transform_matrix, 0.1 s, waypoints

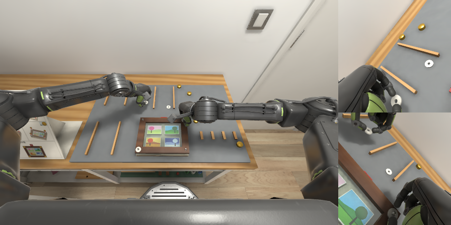R 424 -70 57, -1 0 -100, 96 27 -1, 9, tips 18 30 107, 18 63 108, 6 44 65, -10 41 58, -22 41 52. L 520 117 71, 0 0 -100, -90 43 0, 7, tips 18 -30 107, 18 -61 109, 6 -45 64, -10 -42 57, -22 -41 52. Base. Head 0 54. Camera 97 0 570, 59 0 -81, 0 -100 0
right matrix: -0.270 0.963 -0.013 0.424 0.963 0.270 -0.002 -0.070 0.002 -0.013 -1.000 0.057; gripper: 0.009; thumb: 0.018 0.030 0.107; index: 0.018 0.063 0.108; middle: 0.006 0.044 0.065; ring: -0.010 0.041 0.058; little: -0.022 0.041 0.052
left matrix: -0.433 -0.901 0.003 0.520 -0.901 0.433 0.003 0.117 -0.003 -0.001 -1.000 0.071; gripper: 0.007; thumb: 0.018 -0.030 0.107; index: 0.018 -0.061 0.109; middle: 0.006 -0.045 0.064; ring: -0.010 -0.042 0.057; little: -0.022 -0.041 0.052
base: 0.000 0.000 0.000
head: -0.003 0.942

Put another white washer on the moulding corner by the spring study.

right matrix: -0.265 0.964 -0.012 0.434 0.964 0.265 -0.002 -0.060 0.001 -0.012 -1.000 0.077; gripper: 0.015; thumb: 0.017 0.023 0.107; index: 0.017 0.071 0.108; middle: 0.006 0.043 0.068; ring: -0.010 0.041 0.060; little: -0.022 0.040 0.054
left matrix: -0.403 -0.915 -0.005 0.470 -0.915 0.403 0.002 0.117 0.001 0.005 -1.000 0.071; gripper: 0.000; thumb: 0.017 -0.034 0.105; index: 0.019 -0.054 0.106; ring: -0.010 -0.040 0.059; little: -0.021 -0.040 0.053
base: -0.001 -0.001 0.000
head: 0.000 0.941
